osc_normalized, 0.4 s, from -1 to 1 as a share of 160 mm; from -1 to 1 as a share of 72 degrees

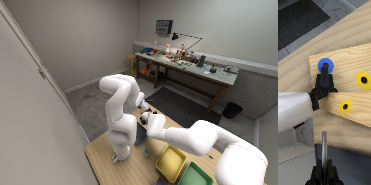R 325 320 135, 23 64 -73, -18 -71 -68, 11. L 511 367 58, 41 -46 -79, -75 -66 0, 0. Camera -91 51 821, 63 46 -62, 59 -81 0

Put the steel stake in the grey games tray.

[-0.214, 0.042, -0.132, -0.114, -0.364, 0.449, 1.00, 0.000, 0.000, 0.000, 0.000, 0.000, 0.000, 0.99]
